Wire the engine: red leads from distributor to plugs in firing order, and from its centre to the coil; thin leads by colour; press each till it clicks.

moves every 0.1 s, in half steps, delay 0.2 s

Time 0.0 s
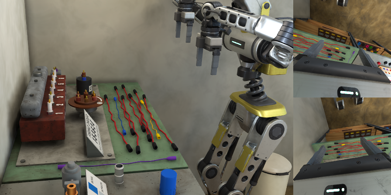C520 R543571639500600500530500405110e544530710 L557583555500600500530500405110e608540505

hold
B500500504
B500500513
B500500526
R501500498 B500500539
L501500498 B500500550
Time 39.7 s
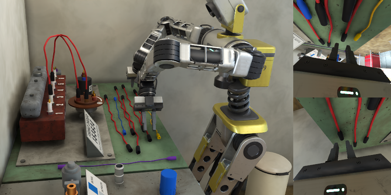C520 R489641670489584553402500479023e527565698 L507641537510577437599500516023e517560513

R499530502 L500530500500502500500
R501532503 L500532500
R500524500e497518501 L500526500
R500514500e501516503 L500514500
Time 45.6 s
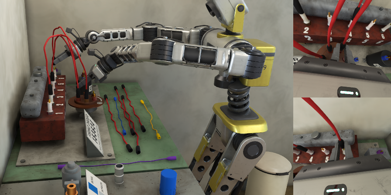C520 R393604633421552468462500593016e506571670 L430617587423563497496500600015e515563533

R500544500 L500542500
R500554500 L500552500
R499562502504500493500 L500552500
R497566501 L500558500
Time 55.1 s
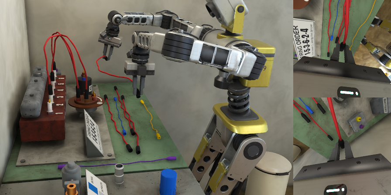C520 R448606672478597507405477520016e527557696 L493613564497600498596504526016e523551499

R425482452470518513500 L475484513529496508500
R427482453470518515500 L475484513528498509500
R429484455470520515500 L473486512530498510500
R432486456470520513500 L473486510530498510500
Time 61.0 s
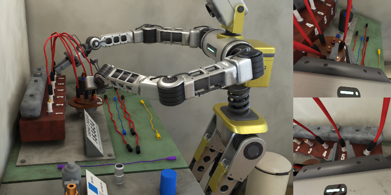C520 R400607614427551455446498584024e505571669 L447619589468556577593501538024e522586502

R557502525526484485500 L534492444473506493500
R557506525528484486500 L535498444471506492500
R555508525530484485500 L534500444471504492500
R555510525530482485500 L535502444471504492500
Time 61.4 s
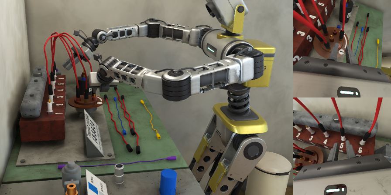C520 R411605620435563458439490578024e510565678 L454616577472568568594503535024e524579493

R555512525528482484500 L536504442471504492500
R555514525528484484500 L537504445471506492500
R556516523530484485500 L537506445469506492500
R554518522530484487500 L535508446469504492500
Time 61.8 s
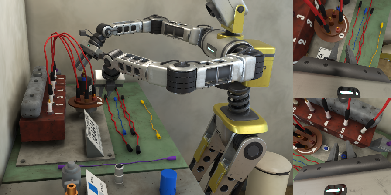C520 R423607625448578466428481566024e513561682 L461617565478583552595506531024e527571488

R554522522528484486500e508482507 L537512447471504492500
R554522522528484484500 L537514447471506492500
R554522522530484485500 L536514449469506492500
R552526522530484485500 L536516449468506494500
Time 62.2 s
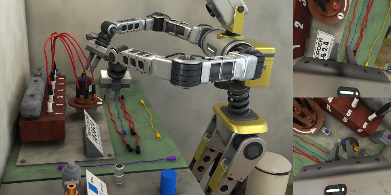C520 R435611630460589479418475552024e515558685 L469618553485593533596507526024e529565484

R550528521530484485500 L535518451470504494500
R549528518528484484500 L535520451471504492500e506484496
R549530518528484484500 L535520453471504492500e502484501
R547532518530482487500 L534522454471504492500e502488501
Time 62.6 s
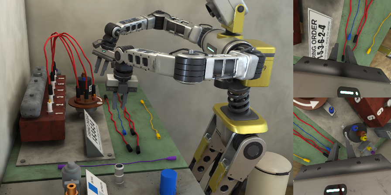C520 R447617635472596496410475536024e516556685 L477622542490599511598507521024e531562482

R547532518530482487500 L532524454469504492500
R545532517528484484500 L532526456469506492500
R543536516528484484500 L530528460471506492500
R540538518530484485500 L530530460471504492500
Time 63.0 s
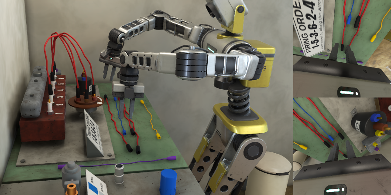C520 R457624639481597515404479518024e515556683 L485627531496599489599506516024e532559482

R539538515530484487500e483500475 L528532461471504492500
R537540515530484487500 L525532462470504494500
R535540514528484486500 L524532466470506494500
R532538513526486485500 L523532470473504493500
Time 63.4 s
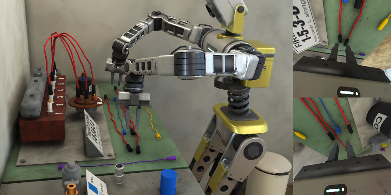C520 R466632643489593534401487502024e512556679 L491633522501594467599503511024e530560484

R524530510521490488500 L516526476478502495500
R515522507515492492500 L511518485484502497500
R509512505509494497500 L507510492491502497500
hold
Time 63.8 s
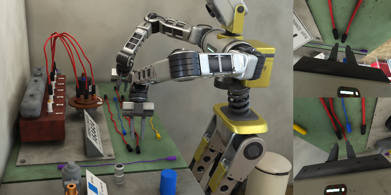C520 R473640645493586551400498490024e508559673 L496640515503586449600501508024e528562487

L501502498
hold
L500500500
R500506500 L499506502
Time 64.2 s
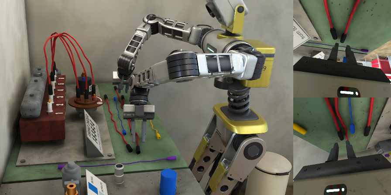C520 R474641646493584554401500488024e507559672 L497641514504584445600500507024e527563488

R500518500500498500500 L499518502
R504528501 L502526501500502500500
R508528501500498500500e500526506 L504528499
R510522501e503530511 L508522501
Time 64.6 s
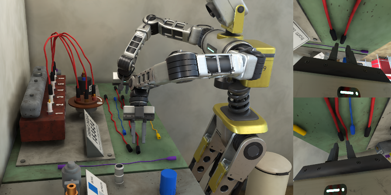C520 R474643646493584554401500487024e507560672 L497643514504584445600500507024e527564489

R508514503e502516507 L506514500
R508514503 L504512501
R502510501 L502510501
R500508500 L500506500
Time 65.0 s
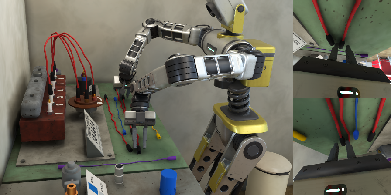C520 R476647646492584554401500486024e507565673 L498648514503584445600500506024e526566489

hold
hold
R500500500500500500477 L500500500500500500477
hold
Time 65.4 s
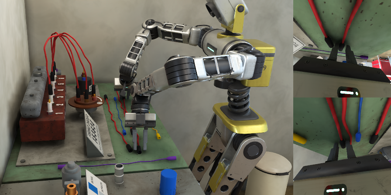C520 R476649647492584554401500486024e507566673 L498649514503584445600500506024e526567489

hold
hold
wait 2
R501488498498500499500 L499488502
R501474496 L499474504502498501500
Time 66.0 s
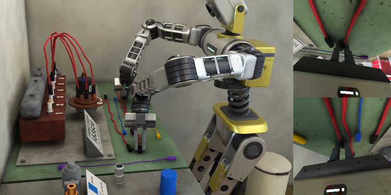C520 R476649647492584554401500486016e507566673 L498649514503584445600500506016e526567489

R500454494494500500500 L496452507507496504500
R496436492487500500500 L493432508510494508500
R494424492478500497500 L484414509518490510500
R492422493472502497500 L476408509523486514500
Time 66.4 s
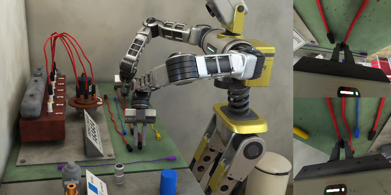C520 R476644646492585552401500486016e508563674 L498643515503585447600501507016e527564488

R485426493469502498500 L463410509526484517500
R481432494469502498500 L452418511528484518500
R475442492468502496500 L439428511528484518500
R472450491468502496500 L430438513528484518500
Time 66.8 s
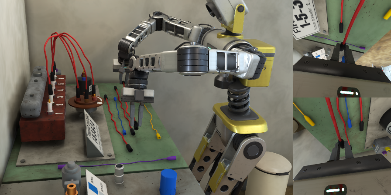C520 R474627644494594535401498487016e515556684 L493624517498592461598510518016e533555481

R467456491467502497500 L422446512530484518500e503484503
R466462489467502497500e511496510 L416454512529484520500e495492509
R464470488467500497500 L411462515529482520500e487502515
R462474487467500497500 L406470515529482520500
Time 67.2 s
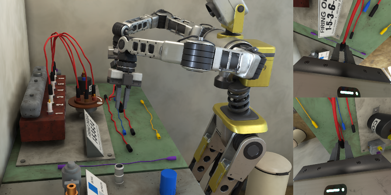C520 R468615642497599511401498489016e519555689 L478610520489598482593517533016e536552480

R461480489467502497500 L404476516529484520500
R462482487467502497500 L405480519527484520500
R463484485467502497500 L407482520527484520500
R463486485467502497500 L409484520529484520500
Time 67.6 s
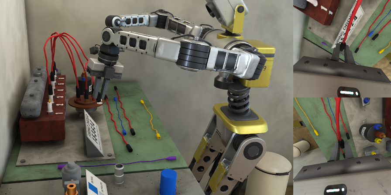C520 R460609640499599486400498490016e520556689 L458603523476597501585521549016e532553484

R463486485467502497500 L415486520529482520500
R465486484469502498500 L421486522529482520500
R468486481469502498500 L428484527529484520500
R470488475467502497500 L436484534527484520500
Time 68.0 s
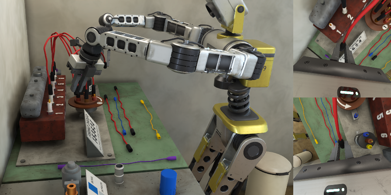C520 R452606637501592461400498492016e517559687 L438599527461591517575520563016e526557491

R466492461469502498500 L450486549527484520500
R463498446472500497500 L461490565528486518500
R466508425472500497500 L473500582526486517500
R472518413473502497500 L481512595524486516500
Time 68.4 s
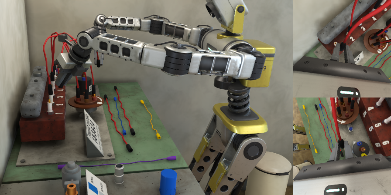C520 R445603631502580440400498494016e513563683 L424595535446579530563515576016e522561497

R480526409475502498500 L480520599522488516500
R487530407477502501500 L471522594521488513500
R491530408479502499500e487528464 L456520582518488510500
R496524417482502498500 L449516571516490509500
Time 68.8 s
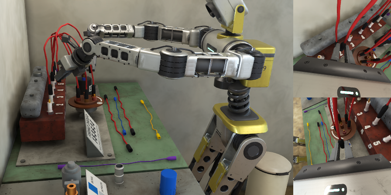C520 R439607613504567426400500495016e506570672 L419597555434565537554507584016e520565502

R498516436485500499500 L456510551510494508500
R499510458492500499500 L467504529505496504500
R501502479 L482500511503498503500
hold
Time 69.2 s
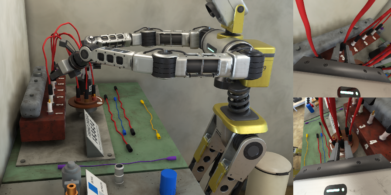C520 R437612595504556417400500496016e503576664 L409601570427556539548501588016e515570519

hold
hold
hold
R500510500497500501500 L500508500501500503500
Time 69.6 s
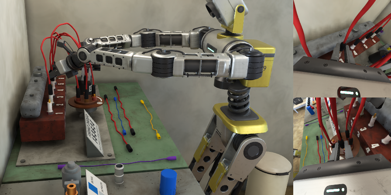C520 R437613592503555416400500496016e503577663 L407601571426554539547500588016e515571524

R500520500497500503500 L500518500503500505500
R498530499497500503500 L503528499504500506500
R498532499497500503500 L502532501
R500534500497500501500 L500536500
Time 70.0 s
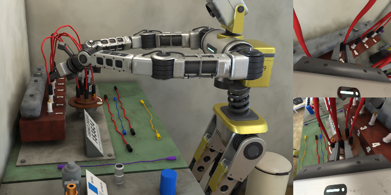C520 R437616592503553415400498496016e503578663 L407603571424552540547500588016e515572523

R500534500 L499534502
R500540500 L502546501
R501550498 L502556501499500496500
R501558498 L500564500
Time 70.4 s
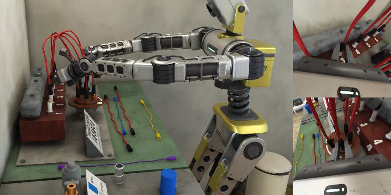C520 R437620592501551414400496497016e504582662 L407608571423548541547500588016e515576522

R501562498 L502562501
L502564501
hold
hold
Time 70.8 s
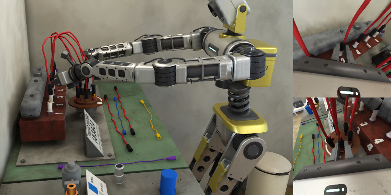C520 R437622592501548412400495497016e504584661 L407609571421544541546500589016e515579522

hold
R501540498 L502546501
R501524498 L502530501
R503510499 L502514501
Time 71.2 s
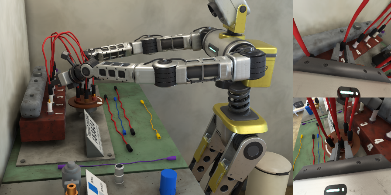C520 R437622592501548412400496497016e504585661 L406609571421544541546500589016e515579522

R503496499 L502500501
R503494499 L502496501
hold
hold
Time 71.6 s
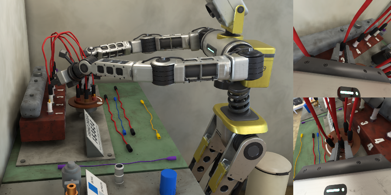C520 R437622592502552415400498496016e504583663 L406609571424550541547499588016e515577521

R502498501500500500500
hold
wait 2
R502498501500500500510 L502496501500500500510
R502498501500500500508 L502496501500500500508
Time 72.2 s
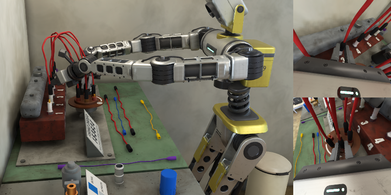C520 R437622592502553415400498496016e504583663 L406609571424551540547499588016e515576522

hold
L501504498
R499502504 L503502497
R501492511 L510496495
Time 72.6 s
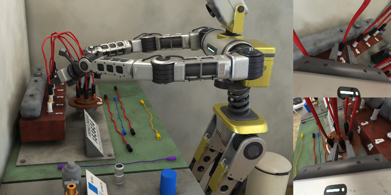C520 R437621592502553415400498496024e504582663 L407608571424551540547499588024e515576522

R501484522 L520490492498502499500
R502482539506498500500 L534488486493504496500
R504484552515498501500 L547488480487506489500
R508488559522498503500 L556492479482508485500
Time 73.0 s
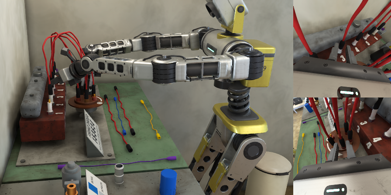C520 R437619596502553415400498496024e504582664 L410607570425552540547500588024e516575517

R512494565527498503500 L559498480477510482500
R514498566528498503500 L561504480473512478500
R515500564530498504500 L561508482472514478500
R515500564530498504500 L561510482473514478500
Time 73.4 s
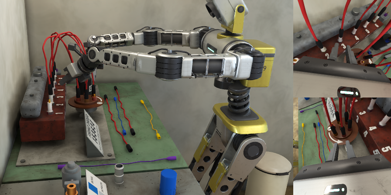C520 R439617609502567426400497494024e506576671 L422605565434566536553507584024e518568506

R516502565531498502500 L561512482473512478500
R517506563531498502500 L560514484472512478500
R517506563532498504500 L561516487472512478500
R519508563532498504500 L559518486473512478500
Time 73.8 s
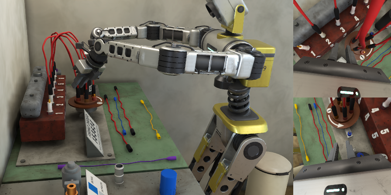C520 R443617623501582443400496492024e510569678 L435608561449582526563515576024e520562502

R520510561531498502500 L560520484473512478500
R520512561531498502500 L559520486471514480500
R520514561530496504500 L557522487471514480500
R520516559530498504500e517480518 L556524489472512478500
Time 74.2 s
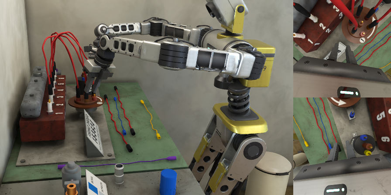C520 R447619637499593464401495489024e513565683 L449612558464593512572519566024e520558502

R521516558531498502500 L556526489473512478500
R521516558531498502500 L554530489473512478500
R520520555530498504500 L554530491473512478500
R520522555530498504500 L554532491472512478500
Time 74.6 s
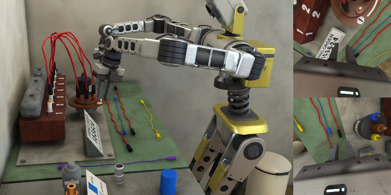C520 R451622650497599487401496486024e517562688 L461617555480598495581520554024e520556504

R520524553531498502500 L552532490471512480500e492498529
R519526551531498502500 L550534489473512480500e492498531
R517526550530498504500 L547534491473512478500e492506531
R518528548530498504500 L545536492472512478500e490516537
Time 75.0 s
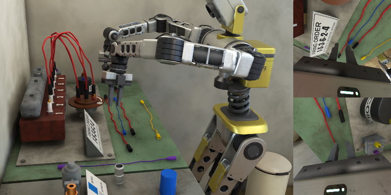C520 R456627662495599510401497484024e520561691 L473624553494597475589517543024e518556510

R516530546530498504500 L543538491472512478500
R515532543531498502500 L541540491473512478500
R514532540531498502500 L539540492473512480500
R511532535528498503500 L536538493475512481500
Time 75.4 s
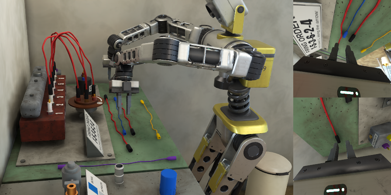C520 R459634672492594532402498482024e522562692 L483632551506589455595509531024e516559517

R511528531524498504500 L530532493478510484500
R507520523518498502500 L521524494485506489500
R504514512510498501500 L513514498490504492500
R503506505504500499500 L505506497
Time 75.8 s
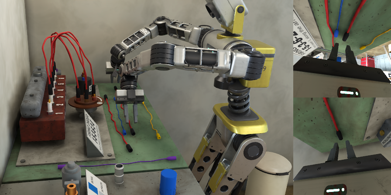C520 R462640680489586550402499480024e521564692 L490640550513579439597502522024e515565525

L502502501
R500500500500500500500
hold
hold
R501508498 L500510500
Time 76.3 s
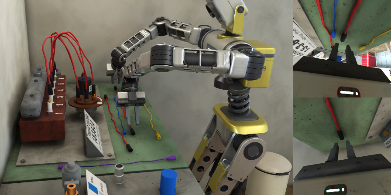C520 R462641681489584553402500480024e520564691 L491641549514576437598500521024e515567528

R501518498 L500520500500502500500
R499528497500498500500 L499528502
R501534498 L499532502
R500528500 L500528500
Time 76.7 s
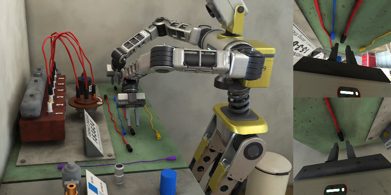C520 R462643681489584553402500480024e520565691 L491643549513576437598500521024e514568528

R500518500 L500518500
R500508500 L500508500
hold
R500500500
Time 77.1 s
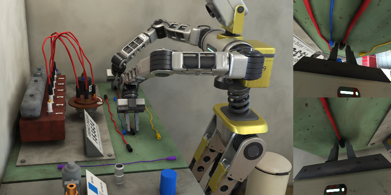C520 R462649681488584553402500479024e519568690 L491649550513576437598500520024e514572529

hold
R500500500500500500477 L500500500500500500477
hold
hold
hold
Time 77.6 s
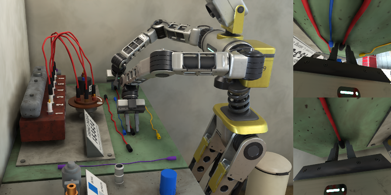C520 R462649681488584553402500479016e519568690 L491649550513576437598500520018e514572529

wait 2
R501490498 L499490502
R501476496 L499476504502500501500
R500454494493502502500 L496454505505496504500
R501436492486506504500 L494438506509492509500
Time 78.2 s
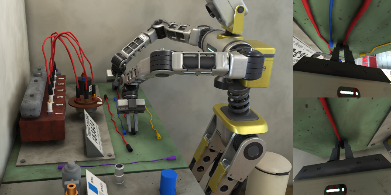C520 R462649681488584553402500479016e519567690 L491648550513576437598500520015e514571529

R499424489480510504500 L492426506516490514500
R499420489475512504500e534472526 L488422504521486518500
R497424489470514507500e532474523 L480426504523484520500
R496430486468514506500 L475432504525484521500
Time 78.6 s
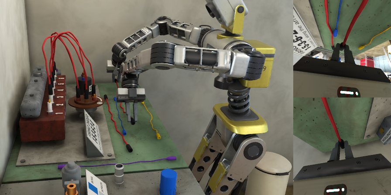C520 R462636679488588545402496483016e524563694 L490636551511582443597505525015e515562524

R494440485468514506500 L472442503525484521500
R493446483468514508500 L466450501524482523500
R492452480468514508500 L461458502524482523500
R492458480468514508500 L459464503525484521500
